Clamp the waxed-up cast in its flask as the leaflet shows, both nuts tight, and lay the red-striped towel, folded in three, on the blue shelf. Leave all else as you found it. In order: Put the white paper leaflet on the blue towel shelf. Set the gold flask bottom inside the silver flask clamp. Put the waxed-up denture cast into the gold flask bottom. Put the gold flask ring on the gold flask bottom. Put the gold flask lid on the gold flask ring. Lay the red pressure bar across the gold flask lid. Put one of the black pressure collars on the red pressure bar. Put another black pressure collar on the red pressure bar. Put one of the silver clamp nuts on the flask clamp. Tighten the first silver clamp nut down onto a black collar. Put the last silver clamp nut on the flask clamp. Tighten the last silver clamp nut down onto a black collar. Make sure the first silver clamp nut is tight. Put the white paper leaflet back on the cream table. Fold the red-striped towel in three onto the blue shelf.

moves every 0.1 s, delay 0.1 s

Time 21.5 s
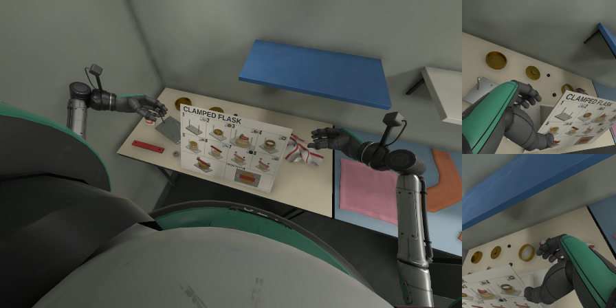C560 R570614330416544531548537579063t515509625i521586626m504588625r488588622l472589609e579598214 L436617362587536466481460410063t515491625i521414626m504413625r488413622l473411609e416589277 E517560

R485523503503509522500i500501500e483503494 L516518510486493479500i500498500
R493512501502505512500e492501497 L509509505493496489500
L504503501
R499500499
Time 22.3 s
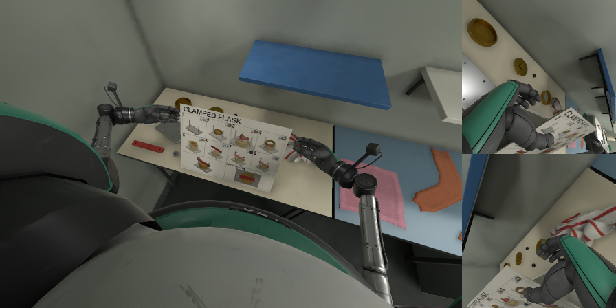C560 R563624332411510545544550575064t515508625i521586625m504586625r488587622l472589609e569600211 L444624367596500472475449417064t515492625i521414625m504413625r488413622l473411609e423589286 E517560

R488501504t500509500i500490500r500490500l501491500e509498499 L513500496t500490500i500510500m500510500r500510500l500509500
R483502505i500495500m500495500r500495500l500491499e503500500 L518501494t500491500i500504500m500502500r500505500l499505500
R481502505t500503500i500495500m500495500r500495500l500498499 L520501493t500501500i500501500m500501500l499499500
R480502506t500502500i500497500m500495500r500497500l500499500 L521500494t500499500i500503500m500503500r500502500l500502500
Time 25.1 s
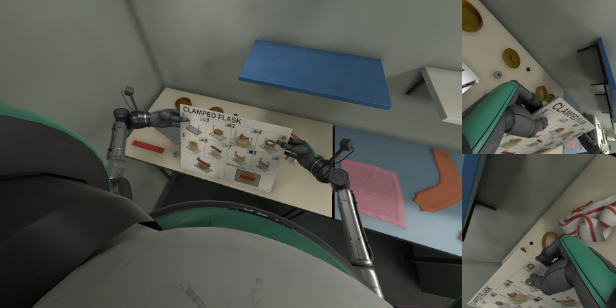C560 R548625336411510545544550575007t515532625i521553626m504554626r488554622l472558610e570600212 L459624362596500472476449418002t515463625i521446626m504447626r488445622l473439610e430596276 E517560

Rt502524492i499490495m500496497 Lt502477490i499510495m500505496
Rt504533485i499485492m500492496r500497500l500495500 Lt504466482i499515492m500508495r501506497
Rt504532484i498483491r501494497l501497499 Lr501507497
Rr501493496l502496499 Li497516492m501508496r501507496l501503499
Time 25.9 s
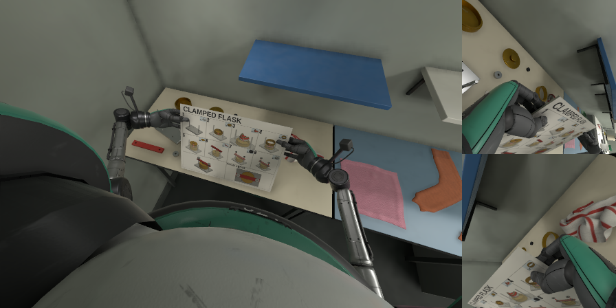C560 R548625336411510545543549575000t516537624i521549624m504550624r487550622l472552610e570600212 L459624362596500472476449418000t516461624i526449624m504448624r487449622l473449610e430596276 E517560

R500499499 L499497500
R500490499 L499488499
R501477498 L500476499500500500500
R504461498 L503462498i494517491l500502499
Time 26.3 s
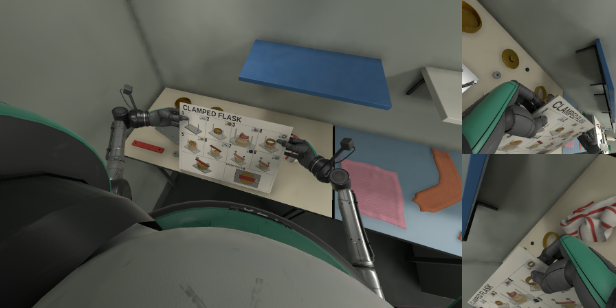C560 R548623336411510545543549575000t516538623i520550625m504550624r488550622l472551610e570600211 L459621362596500472476449418000t517461624i526449625m504449624r487450621l473450609e430596275 E517560

R506450497500500499500 L506451497501500500500
R508444496501500499500i499481490r500495498l502497499 L507445497502500499500
R510443496 L508443497
R511444497502500500500 L510443497t505469484i500517492l501500500e502500502
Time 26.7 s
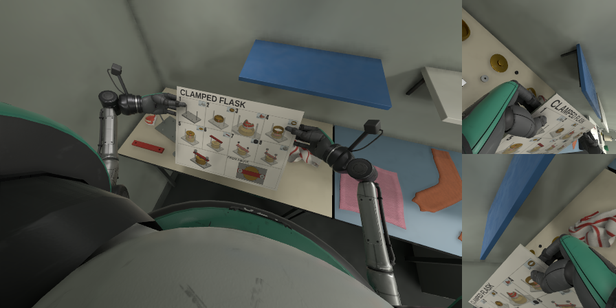C560 R550602335411511545544548575000t516538623i520551625m504550624r488549622l472550609e573599211 L462601361596500472476451416000t515460623i519448625m504449624r487450621l473451609e430597272 E517560

R512444497 L511443497501500500500
R514444496502499500500 L513444496502501499500
R515445495 L514445495
R517445494501500500500 L516445495501501499500
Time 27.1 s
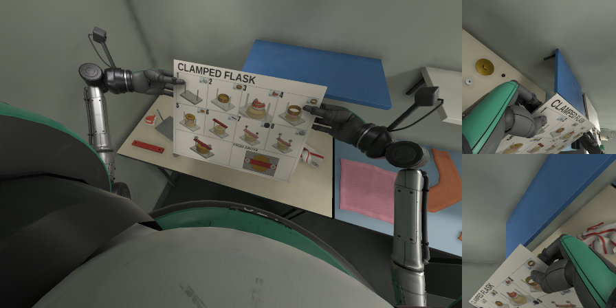C560 R555579333411510545544547577000t516538623i520551625m504550624r487549622l472549609e578598214 L467577360596500472475452416000t516460623i521447625m504449624r487450621l474451609e430596273 E517560

R517446494501500500500 L517446495501500499500
R518446494 L517446495i498518491m500507497l499500500
R518446494 L517446495e501491524
R519446495t502530485r501495498l500499499 L518446497500501500500e502488529
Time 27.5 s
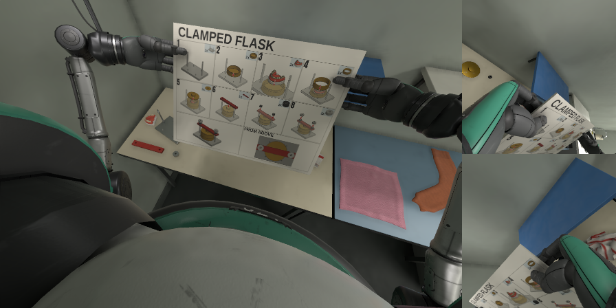C560 R563556331412509546545546577000t516538623i520551625m504550624r487549622l472549609e587595222 L474555357596500472475453415000t516460623i522448625m504449624r487450621l473451609e430594280 E517560

R521448498 L520448499
R526452506 L525452507
R531459516 L530458517
R535470527 L534470528
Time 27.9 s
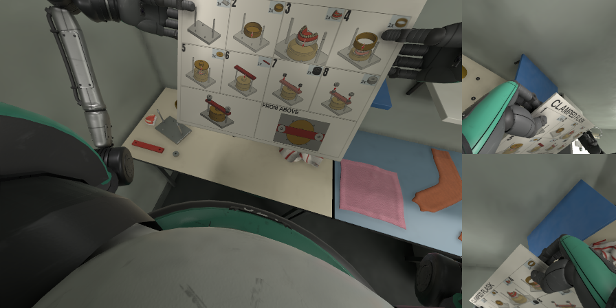C560 R572535332412509546545546577000t516538623i520550625m504550624r487548622l472549609e599587236 L484533359596500471475453415000t516460623i522448625m503449624r487450621l473451609e430588293 E517560

R537482535 L537482537
R538492541 L537492542
R537498543 L537497544
R536501543 L536500545
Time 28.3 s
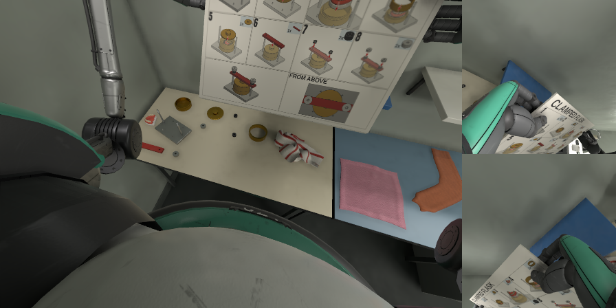C560 R588528347411509545544546577000t516538623i520550625m504550624r487548622l472549609e605576248 L499526374596500471474453415000t516460623i522448625m503449625r487450621l473451609e436578306 E517560

R536501543 L536501545
R536502544500501499500 L536501545
R536502543t501530485i498480489m501495498r502494497 L536502544
R533505540 L533505541
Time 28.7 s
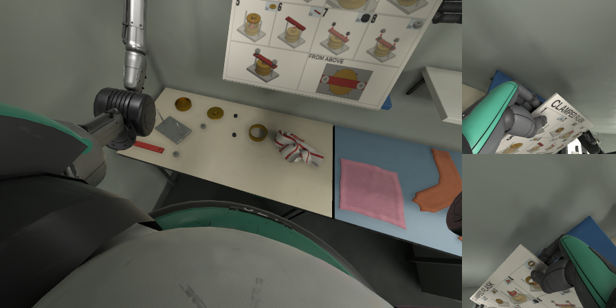C560 R603528365411509545544546578000t516538623i521550625m504550624r487548622l472549609e606566260 L515526392595500470474453415000t516460623i522448625m503449625r487450621l473451609e446567316 E517560

R528509535 L529509535
R517514522 L518513522500499500500
R507516510 L508516510
R501516502 L501516502
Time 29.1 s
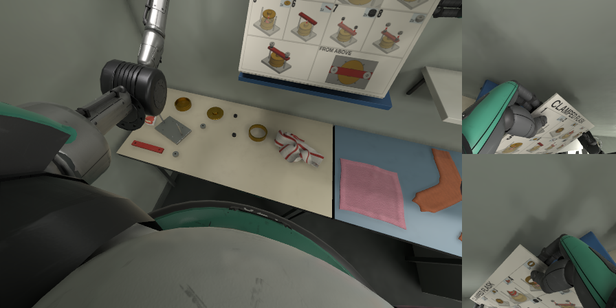C560 R613532377411509545544546577000t516538623i522550625m504550624r488548622l472549609e605554270 L525530404596500471474454415000t516460623i522448625m503449625r487450621l472451609e455556321 E517560

R499513499 L499513499
R499507499500501500500r501495497l502500500 L499507499
R500506501 L500506501
hold
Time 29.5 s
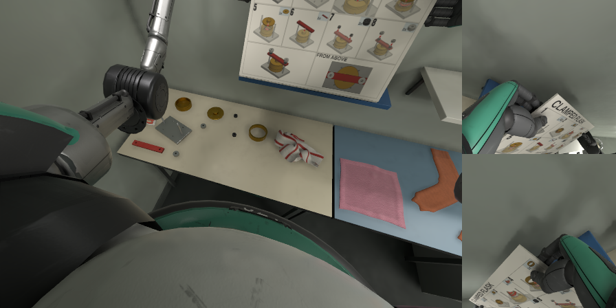C560 R614535378412509546545545577000t516538624i522550625m504550624r488548622l473550609e605556271 L525534405596500471474454415000t516460624i522448625m503449624r487450621l472451609e456558322 E517560

hold
E492497
E472491
Rm500496498r500496498l499500500 Lt503469484i498518491 E449484
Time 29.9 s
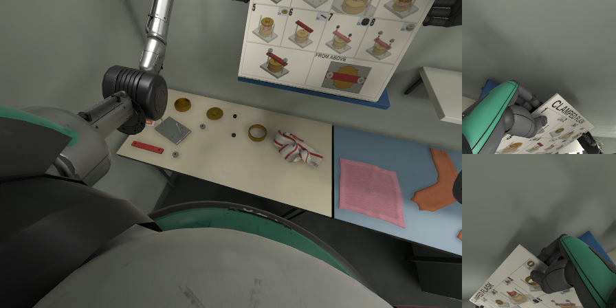C560 R611535379411509545544545578000t516538624i522550625m504550624r488548622l473550609e604556272 L523534405596500473475454415000t516460624i522448625m503449624r487450621l472451609e454558321 E516560

E438481
E450484
Li500516492r502505497
Rt500530485i497480490r501495498l501499500
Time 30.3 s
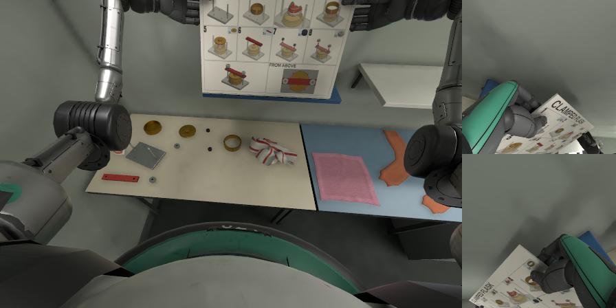C556 R577536398403509524525545586000t516538624i522550625m504550624r487548622l472550609e594557292 L485535404600500495495454411000t515460624i519448624m503449624r487450621l472451609e437559307 E504556

hold
Lt501469484i496519490r500503498
hold
Ri498480489r502494497l500499500
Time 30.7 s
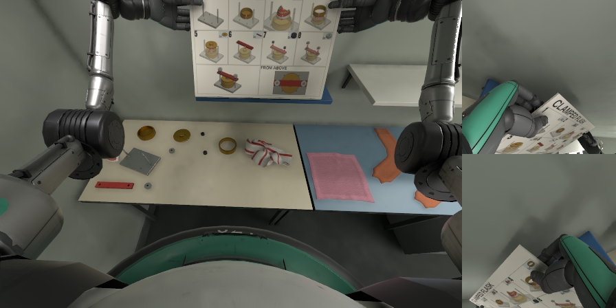C555 R573536400403509522523545586000t516538624i521550625m504550624r487548622l473550609e592557294 L480535404600500497497454411000t517461624i522448625m503449624r488450620l472451609e435559305 E502555

Rt499527488i498482491r501495497 Lt501472486i498516492
Rt499513495i499492496m500498499r500498499 L500505503t501487495i500507497m501503498r500501499
Rt500500499i500501500m500501500r499500500l500501500 Lt501500500i500499500m500499500r501500500
Rt500499500r500502500l500502500 Lt500501500r500499500l500499500
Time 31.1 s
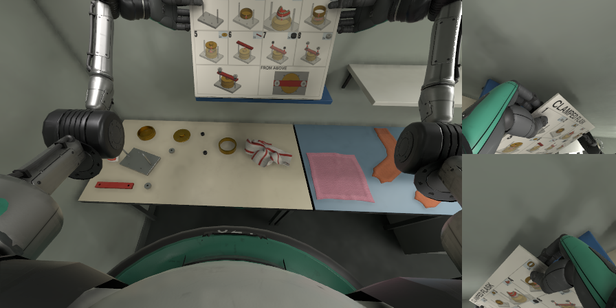C555 R573536400403509522523545586000t516536624i521550625m504550624r487548622l473549609e592557294 L480535404600500497497454411000t517462624i522448625m504449624r488450620l472451609e435559305 E502555

R499505503t500499500i500502500m500502500l500503500 Lt500501500i500498500m500498500r500498500l500498500
Rt499500500i500503500m500503500r500503500l500503500 Lt499501499i500497500m500497500r500497500l500497500
Rt499499499i500505500m500505500r500504500l500504500 Lt499502499i500496500m500496500r500495500l500495500
Rt498493500i500513501m500512501r500510500l500512500 Lt498508500i500490501m500488501r500491500l499485500
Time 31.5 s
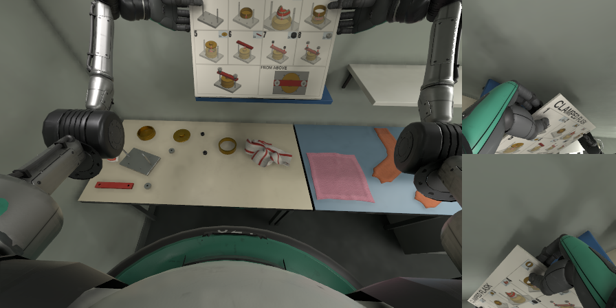C555 R573537400403509522523545586005t517532624i521552625m504552624r487551622l473553609e592557294 L480536404600500497497454411005t518466624i522446625m503446624r488448620l473448609e435559305 E502555

Rt498486500i500517501m500514501r500520500l500518500 Lt497514500i500485501m500486501r500487501l499482501
Rt498480499i500520500m500519501r500523500l500521500 Lt497521499i500481501m500481501r500483501l500479501
Rt500481500i500519500m500516501r501517500l499516501 Lt499519499i500481500m500482500r500482501l499482501
Rt500485500i500517500m500517501r501515500l500519500 Lt500515500i500483500m501483500r500480501l500482500
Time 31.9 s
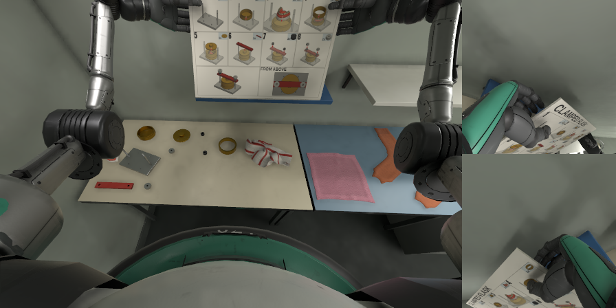C555 R573538400403509521523546586040t515516624i521572625m504570625r487572622l472573610e592557293 L480537404600500497497453412039t515482624i522428626m503429625r488432621l472427610e435559304 E502555

Rt500493500m500513500r500513500 Lt500507501m501488500l501488499
Rt500498500i500506500m500509500 Lr499491500
Ll501498499
Rr500501500
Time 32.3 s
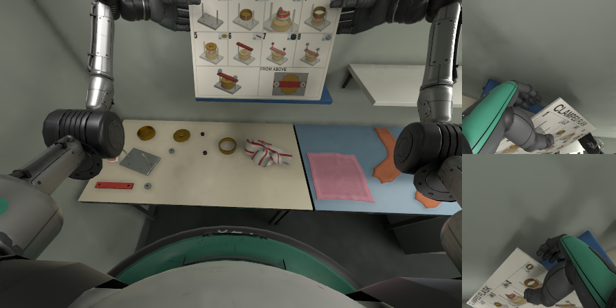C555 R573538400403509521523546586064t515507624i521586626m504586625r487587622l472589609e592557294 L480536404600500497497453412064t515493625i522414626m504414625r488414622l472412609e435559305 E502555

Lr500499500l500499500
hold
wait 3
R507499499499500500500 L493499500
R517499499498500500500 L483499500498500500500
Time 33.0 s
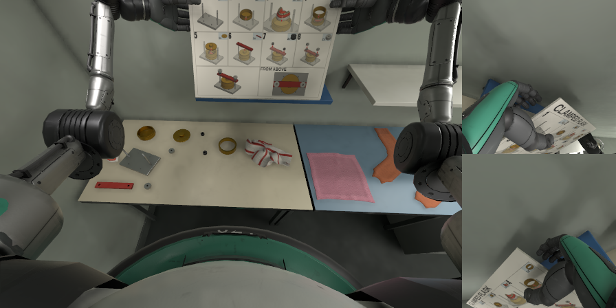C555 R573538400403509521523546586065t515507624i521586626m504586625r487587622l472589609e592557294 L480536404600500497497453412064t514493625i522414626m504414625r487413622l472411609e435559304 E502555

R526498497498500498500 L473499500497500501500
R531498494498498496500 L466501500497500502500
R530503480500494487500 L462513498498500508500
R524508463504489475500 L462529495499500515500
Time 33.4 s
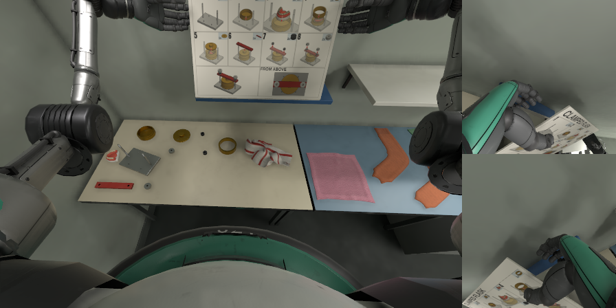C555 R584538398403514519524547585065t515507624i521586626m504586625r487587622l472589609e595552294 L468537404600502497499450413064t515493625i522414626m504414625r487413622l472411609e431557305 E502555

R518513450507485467500 L463540492500500520500
R513515444508482463500 L464545490500500522500
R511516442508481462500 L465547490501501523500
R509516443509481462500 L466548491501501523500
